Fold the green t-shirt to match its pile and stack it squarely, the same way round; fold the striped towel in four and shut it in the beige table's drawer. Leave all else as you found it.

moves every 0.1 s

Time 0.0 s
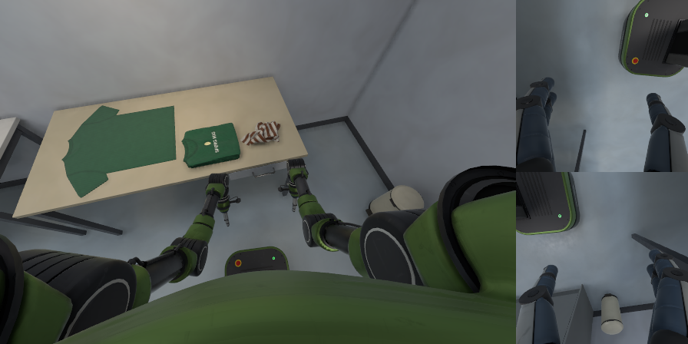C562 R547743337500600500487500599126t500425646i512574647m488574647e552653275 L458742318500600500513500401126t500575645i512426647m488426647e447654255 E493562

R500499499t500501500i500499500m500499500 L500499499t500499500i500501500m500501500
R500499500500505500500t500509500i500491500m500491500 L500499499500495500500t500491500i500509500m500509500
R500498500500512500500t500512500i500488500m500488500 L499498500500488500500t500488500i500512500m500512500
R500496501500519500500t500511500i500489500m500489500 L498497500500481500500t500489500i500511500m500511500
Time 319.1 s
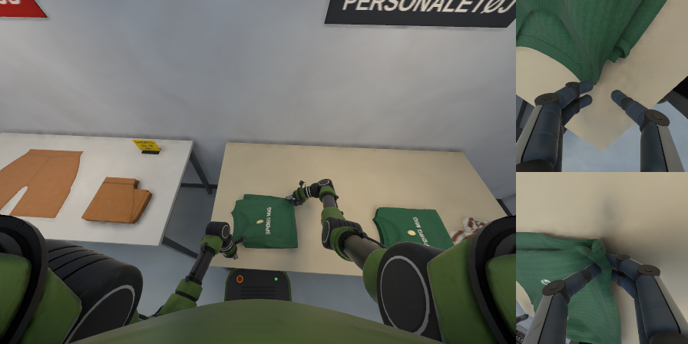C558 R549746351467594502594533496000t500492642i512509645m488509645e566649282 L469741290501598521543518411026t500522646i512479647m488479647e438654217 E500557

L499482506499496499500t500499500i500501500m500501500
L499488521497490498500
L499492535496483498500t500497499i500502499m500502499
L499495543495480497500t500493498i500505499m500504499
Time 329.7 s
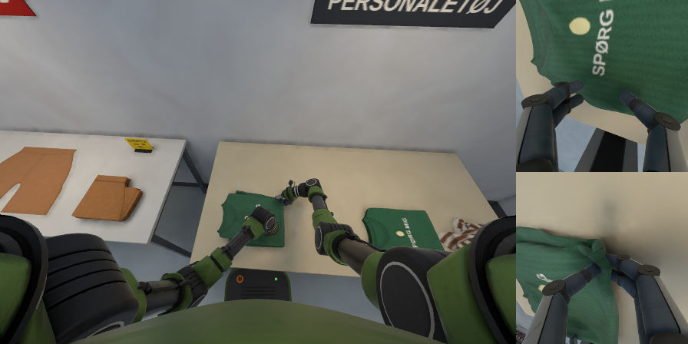C558 R533746352467594502594533496000t500492642i512509645m488509645e559650279 L503735305466594502594534492052t500535646i512466646m488466646e447658244 E500557

R479499500 B499483502
R479499500500501500500 B499483502
R479499500 B499482502
R479499500 B499482502
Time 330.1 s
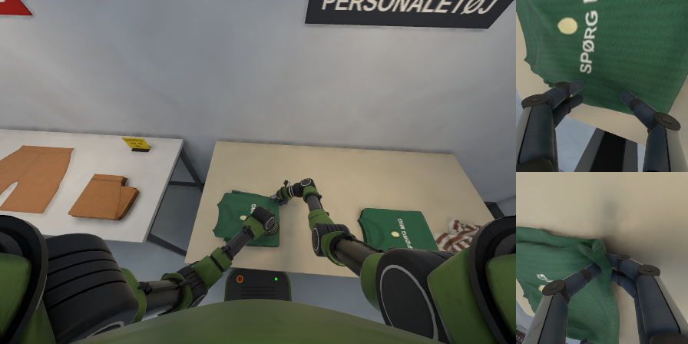C558 R526746352467594502594533495000t500492642i512509645m488509645e557651279 L503735305466594502594534492052t500535646i512466646m488466646e447658244 E500557

R479499500 B499483502
R480499500 B499484501
R480499500 B499484501
R481499500501501500500 B499484502
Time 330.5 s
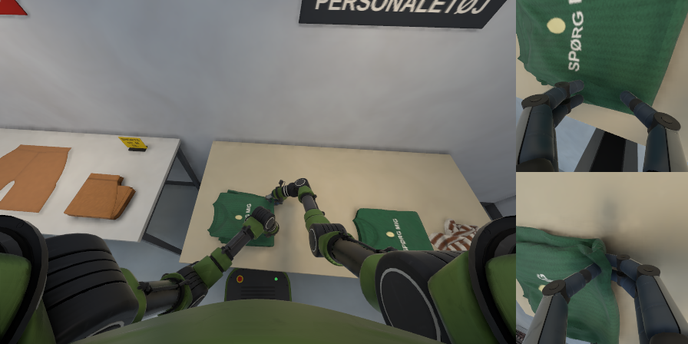C558 R519746353467594502594533495000t500492642i512509645m488509645e555651279 L503735305466594502594534492052t500535646i512466646m488466646e447658244 E500557

R482499500 B499485502
R483499500 B499486501
R484499500 B499487501
R485499500 B499488501
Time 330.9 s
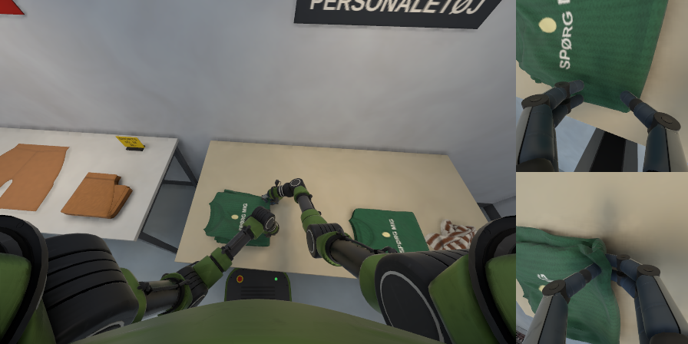C558 R514746353467594503594533494000t500492642i512509645m488509645e553651279 L503735305466594502594535492052t500535646i512466646m488466646e447658244 E500557

R486499500 B499489501
R487499500 B499490501
R489499500 B500492501
R491500499 B500493501
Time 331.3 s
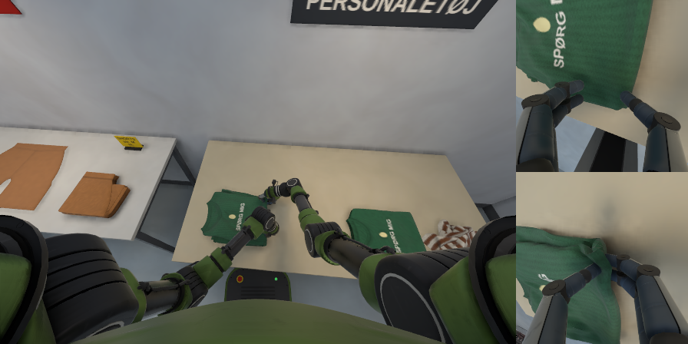C558 R510746353467594503594533494000t500492642i512509645m488509645e552650279 L503735305466594502593535492052t500535646i512466646m488466646e447658244 E500557

R492500499500501500500 B500494501
R494500499 B499496501
R496499499 B500498500
hold
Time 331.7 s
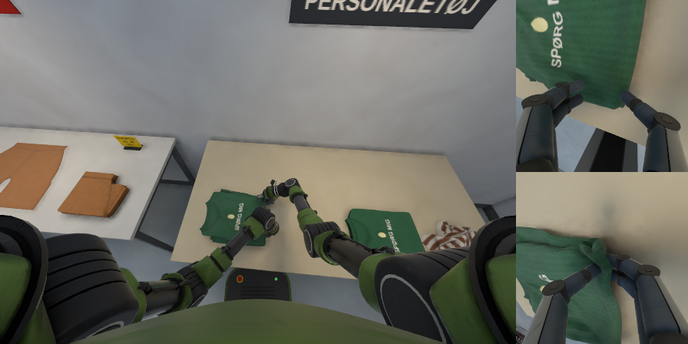C558 R508746353467594503594533493000t500492642i512509645m488509645e551650279 L503735305466594502594534492052t500535646i512466646m488466646e447658244 E500557

hold
hold
hold
hold
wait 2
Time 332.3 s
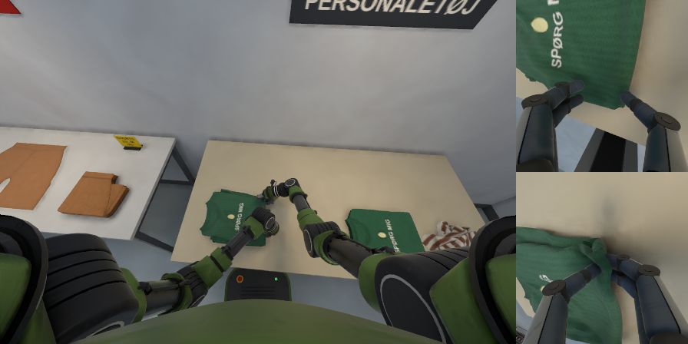C558 R508746353467594503594533493000t500492642i512509645m488509645e551650279 L503735305466594502594534492052t500535646i512466646m488466646e448658244 E500557

L503504496500500501500t500499500m500501500
L507509494501500502500
L510513491501500503500t500495499i500503500m500503500
L511514491502500504500t500498500i500502500m500502500
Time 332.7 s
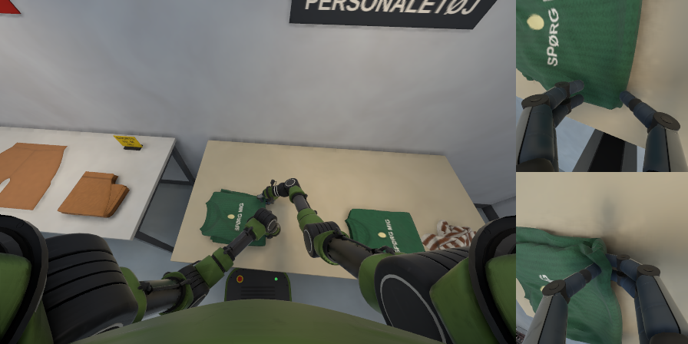C558 R508746353467594503594533493000t500492642i512509645m488509645e552650279 L505738304464593503593536492050t500534646i512467646m488467646e449658245 E500557

L511514491501500504500t500495499i500504500m500504500
L511514491501500504500t500501500i500501500m500501500
L508514493
L504513495i500499500m500499500
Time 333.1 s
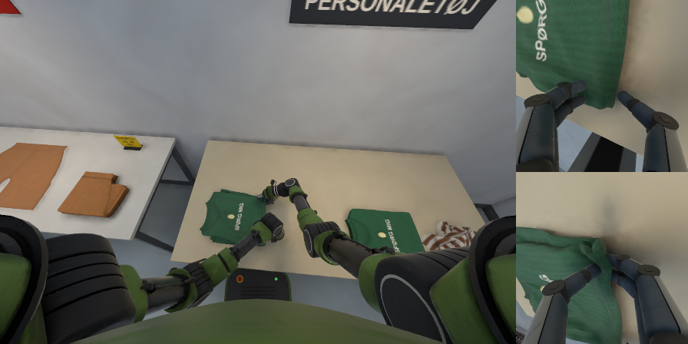C558 R508746353467594503594533493000t500492642i512509645m488509645e551650279 L508743301459591504591541493046t500532645i512469646m488469647e452658247 E500557

L501513497
L500512498m500501500
L499509498t500495499i500504499m500504499
L498505499t500497500i500503500m500503500
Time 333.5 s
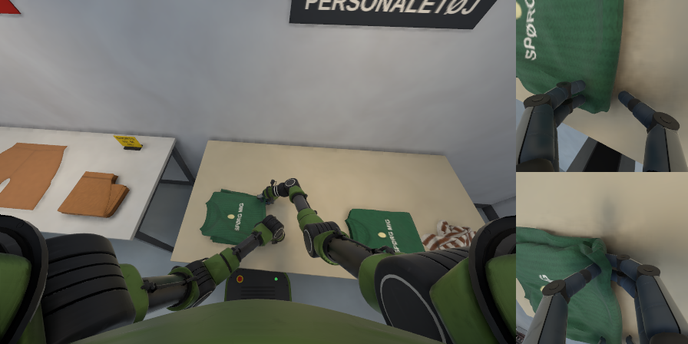C558 R508746353467594503594533493000t500492642i512509645m488509645e551650279 L509747301459591504591541493045t500531645i512469646m488470646e453657248 E500557

L497503499t500495500i500504500m500504500
L497502499t500487497i500511498m500511498
L496502499t500478493i500518495m500519495
L497502499t500476491i500521494m500521494
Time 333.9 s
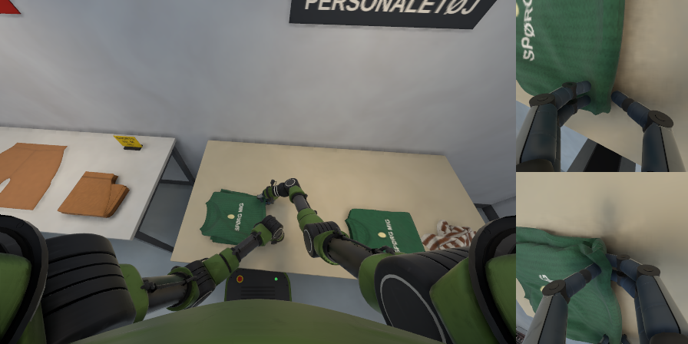C558 R508746353467594503594533493000t500492642i512509645m488509645e551650279 L508748301460591504591541493021t500518642i512480644m488480645e453657248 E500557

Lt500478490i500520493m500520493
L498501499t500488496i500513497m500513497
Lt500493499i500509499m500509498
L498501500t500494499i500508499
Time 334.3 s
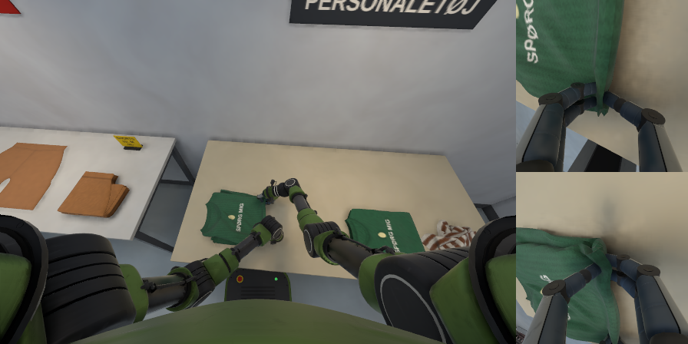C558 R508746353467594503594533493000t500492642i512509645m488509645e551650279 L507748301459591504591541493004t500509640i512488644m488488644e453657248 E500557

L498501500t500494499m500509498
L497502500t500492497i500509497m500510497
L497502499t500490496i500510496m500511496
L497502499t500486494i500513495m500514495
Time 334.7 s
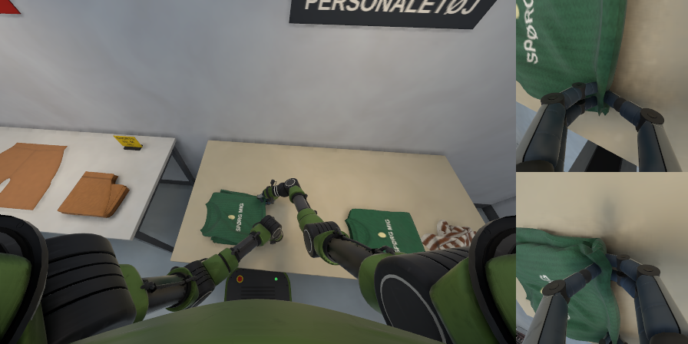C558 R508746353467594503594533493000t500492642i512509645m488509645e551650279 L507748301459591504591541493004t500509641i512489644m488488645e453657248 E500557

L497502499t500481490i500517492m500518492
L497502499t500480489i500518491m500519491
L497502499i500519491m500520491
L496501499
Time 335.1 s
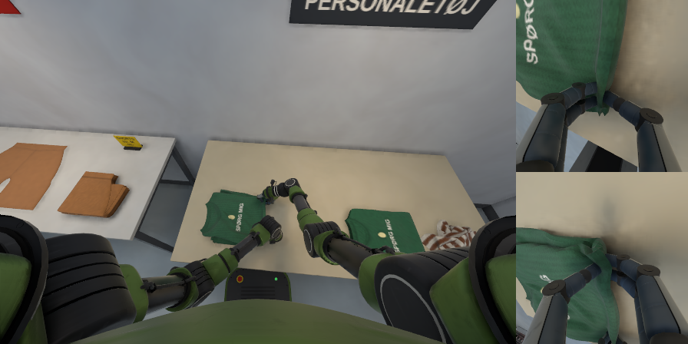C558 R508746353467594503594533493000t500492642i512509645m488509645e551650280 L506748301459591504591541493002t500508641i512489644m488489645e452657248 E500557

L496501499
L496501499t500480489
hold
hold
hold
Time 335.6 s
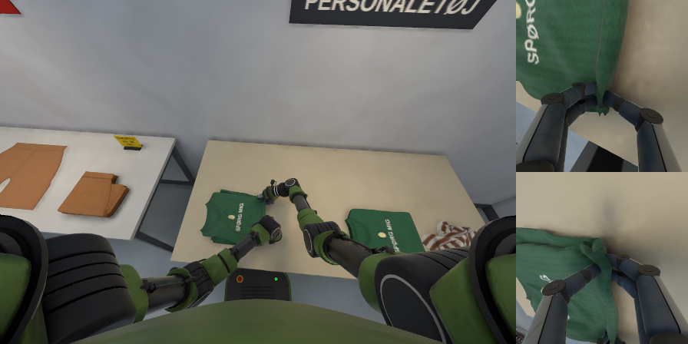C558 R508746353467594503594533493000t500492642i512509645m488509645e551650280 L505748301459591504591541493002t500508641i512489644m488489645e452658248 E500557

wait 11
R502494498500500501500 L499495498500500499500
R504489497500501503500 L501489497500500498500
R505485496500501504500 L502484496500500497500
R506484496 L503481495500500497500
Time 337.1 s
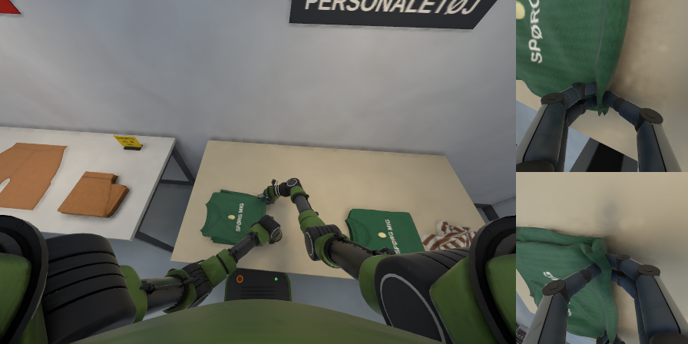C558 R509743353465594503593535493000t500492642i512509645m488509645e552651276 L506746301461592504592539492002t500508641i512488645m488489645e450658246 E500557

R508483493500500502500 L505480493i500520491
R510481491 L508479491
R511481489500500501500 L510479489
R512481489 L511480488m500520490
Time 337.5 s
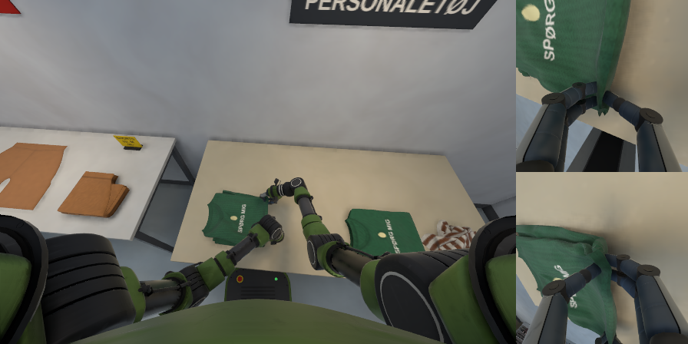C558 R512738351463593503593537493000t500492642i512509645m488509645e554654270 L508739298463593504592538492002t500508641i512489645m488489645e449658244 E500557

R511485488 L511484489t500480489
R511488489 L511488489
R511491490 L511491490
R511492490 L511492490
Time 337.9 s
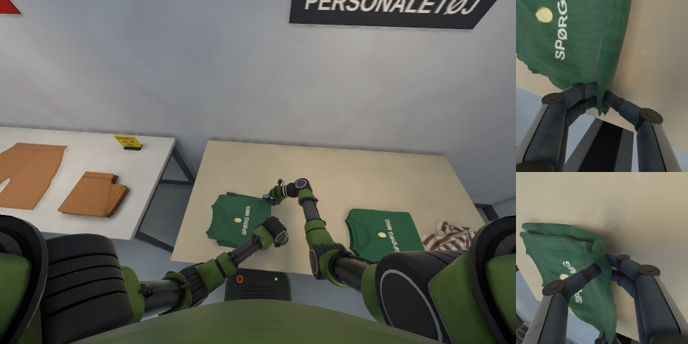C558 R516733347463593504592537492000t500492642i512509645m488509645e555655264 L512735295462593504592538492002t500508641i512489645m488489645e448658244 E500557

R510493490 L511493490
R510493490 L510493490
R507495493 L507495493
hold
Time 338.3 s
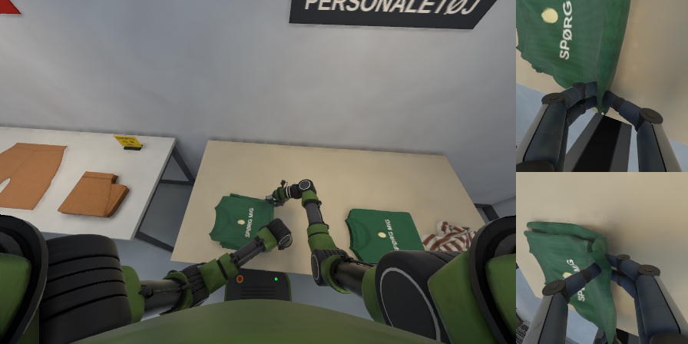C558 R519731344463593504592537492000t500492642i512509645m488509645e556656260 L515732292462593504592538492002t500508641i512489645m488489645e449658244 E500557

R501499498
L500499499
hold
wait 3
B500498500
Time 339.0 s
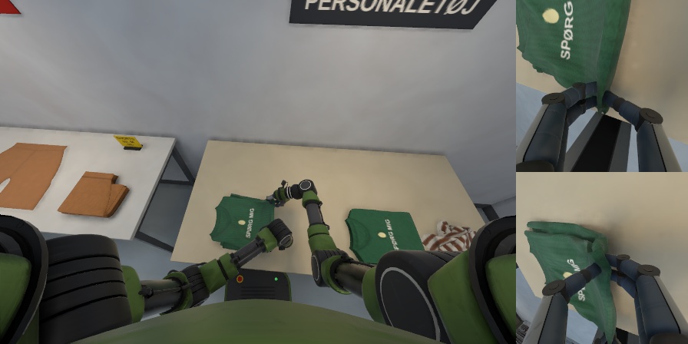C558 R520731344463593503592537493000t500492642i512509645m488509645e556656260 L516732292462593504592538492002t500508641i512489645m488489645e449658245 E500557

B499493500
B499486500
B498480500
B497474500
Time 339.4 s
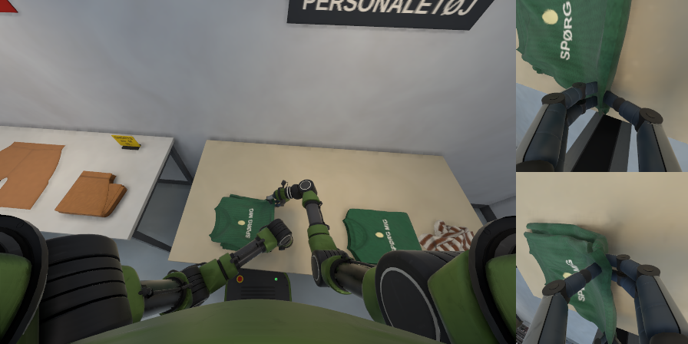C558 R521731344463593503593537492000t500492642i512509645m488509645e558656260 L516732292463593504592537492002t500508641i512489645m488489645e451658244 E500557

B497468500
B497463500
B496458500
B495453500
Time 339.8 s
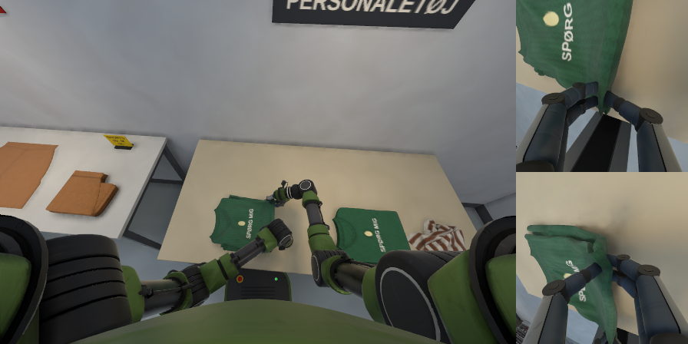C558 R520731344463593503593537492000t500492642i512509645m488509645e556656260 L516732292463593504592538492002t500508641i512489645m488489645e450658244 E500557

B495448500
B494444500
B494440500
B494437500
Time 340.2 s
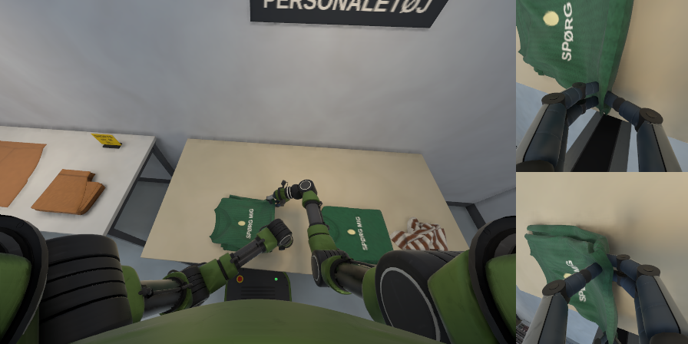C558 R520731344463593503593537492000t500492642i512509645m488509645e557656259 L516732292463593504592538492002t500508641i512489645m488489645e450658244 E500557

B494434500
B493432500
B493430501
B493430501
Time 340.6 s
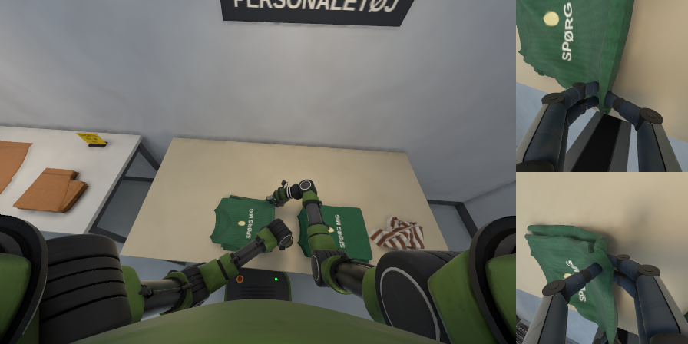C558 R520731344463593503592537492000t500492642i512509645m488509645e556656259 L516732292462593504592538492002t500508641i512489645m488489645e449658244 E500557

B493429500
B493429500
B493429500
B493431500
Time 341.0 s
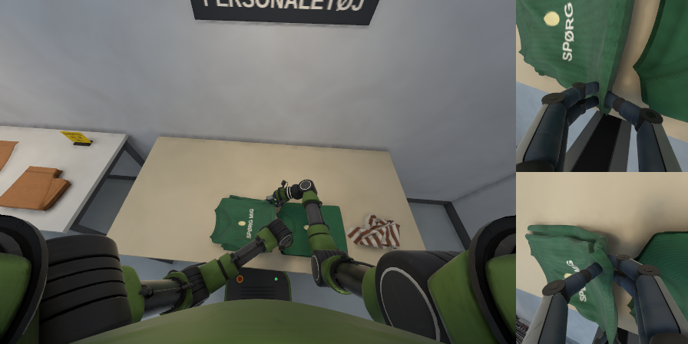C558 R520731344463593503592537493000t500492642i512509645m488509645e556656260 L515732292462593504592538492002t500508641i512489645m488489645e449658245 E500557

B493433500
B493435500
B494437500
B494441500
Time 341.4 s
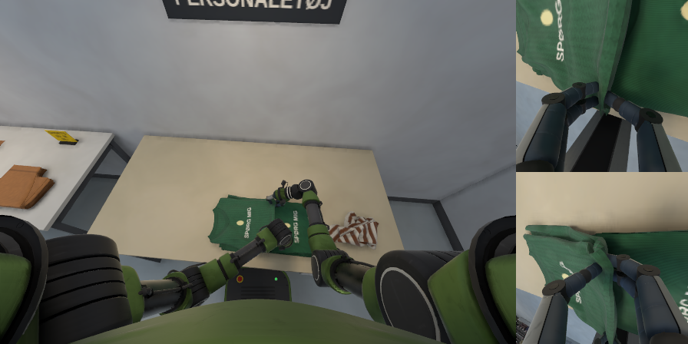C558 R520731344463593503592537493000t500492642i512509645m488509645e556656260 L515732292462593504592538492002t500508641i512489645m488489645e449658245 E500557

B495445500
B495449500
R498499499 B495453500
B495459500
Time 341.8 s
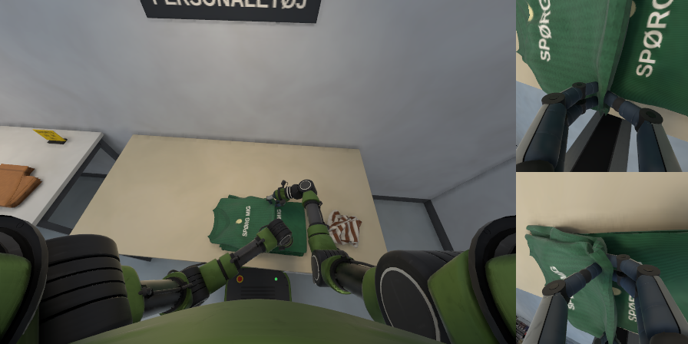C558 R519731344463593503592538493000t500492642i512509645m488509645e555656260 L515732292462593504592538492002t500508641i512489645m488489645e449658244 E500557

B496464500
B497469500
B498475500
B499482500
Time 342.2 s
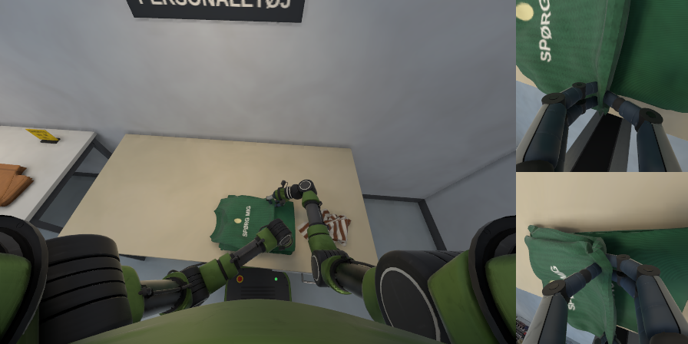C558 R519731344463593503592538493000t500492642i512509645m488509645e555656260 L515732292462593504592538492002t500508641i512489645m488489645e448658245 E500557

B499488500
B499494500
hold
hold
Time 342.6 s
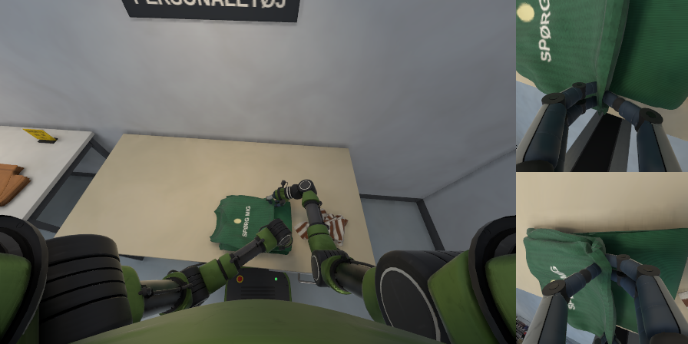C558 R519731344463593503592537493000t500492642i512509645m488509645e555656260 L515732292462593504592538492002t500508641i512489645m488489645e448658244 E500557

hold
hold
hold
hold
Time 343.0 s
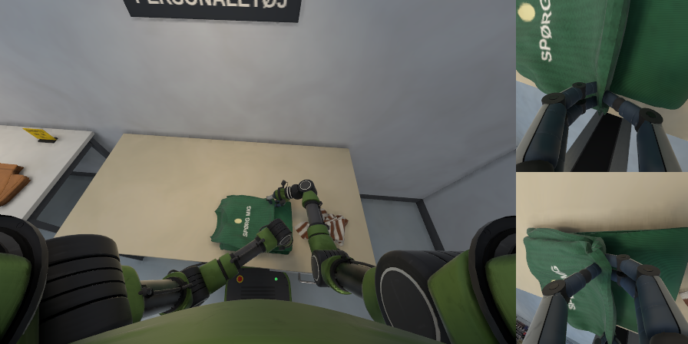C558 R520731344463593503592537492000t500492642i512509645m488509645e556656260 L516732292462593504592538492002t500508641i512489645m488489645e449658245 E500557

hold
hold
hold
B500497500
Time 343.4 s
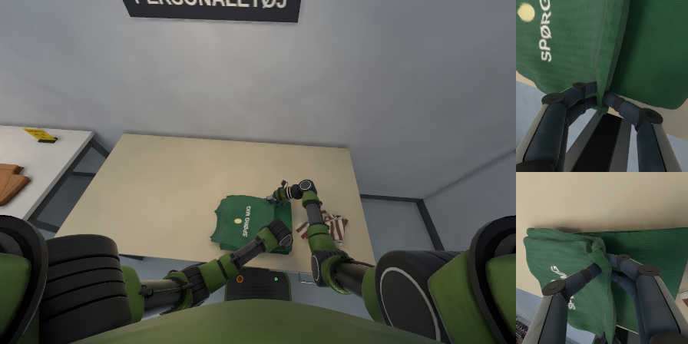C558 R520731344463593503592537493000t500492642i512509645m488509645e556656260 L516732292462593504592538492002t500508641i512489645m488489645e449658245 E500557

B499486500
B498471500
B498459500
B498456499
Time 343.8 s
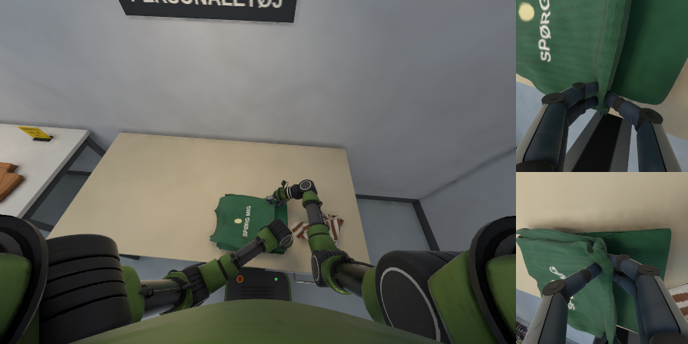C558 R522731344464593503593537492000t500492642i512509645m488509645e559656259 L518732292463593504593537492002t500508641i512489645m488489645e453658245 E500557

B498462499
B498476499
hold
hold
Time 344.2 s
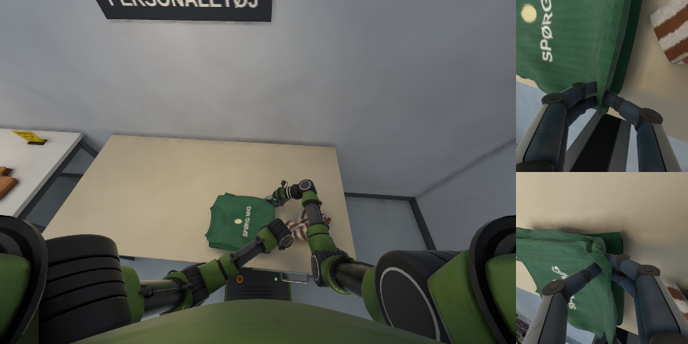C558 R517731344462592503592538493000t500492642i512509645m488509645e551656260 L512732292462592504592539493002t500508641i512489645m488489645e444658244 E500557

hold
hold
hold
hold
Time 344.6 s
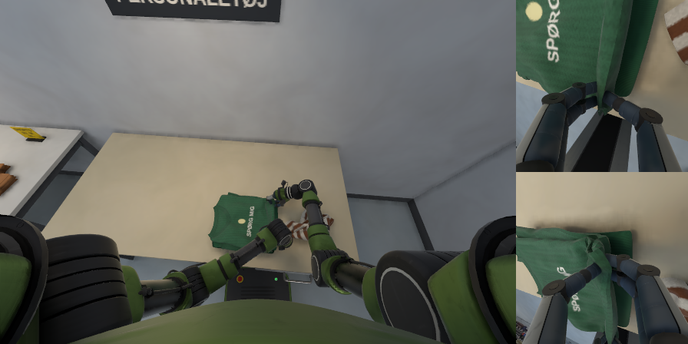C558 R521731344463593503593537492000t500492642i512509645m488509645e558656260 L517732292463593504592537492002t500508641i512489645m488489645e452658245 E500557

hold
hold
hold
hold
